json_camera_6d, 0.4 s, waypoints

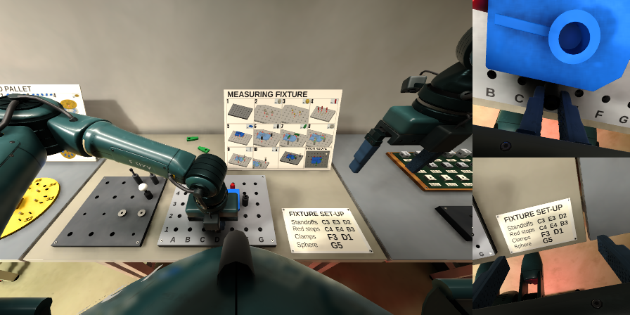R 306 17 323, 0 72 70, 100 0 0, 110. L -52 181 425, 0 72 69, 100 0 0, 18. Base. Head 0 44. Camera 479, 0 -72 -69
{"right": {"position": [0.306, 0.017, 0.323], "rotation": [-0.001, -0.697, 0.717, 1.000, -0.003, -0.002], "gripper": 0.110}, "left": {"position": [-0.052, 0.181, 0.425], "rotation": [-0.004, -0.694, 0.720, 1.000, -0.003, 0.002], "gripper": 0.018}, "base": [0.000, 0.000, 0.000], "head": [0.000, 0.767]}

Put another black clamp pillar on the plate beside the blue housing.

{"right": {"position": [0.306, 0.017, 0.324], "rotation": [0.000, -0.694, 0.720, 1.000, 0.000, 0.000], "gripper": 0.110}, "left": {"position": [-0.052, 0.181, 0.425], "rotation": [-0.004, -0.694, 0.720, 1.000, -0.004, 0.002], "gripper": 0.029}, "base": [-0.001, 0.000, 0.000], "head": [0.000, 0.767]}
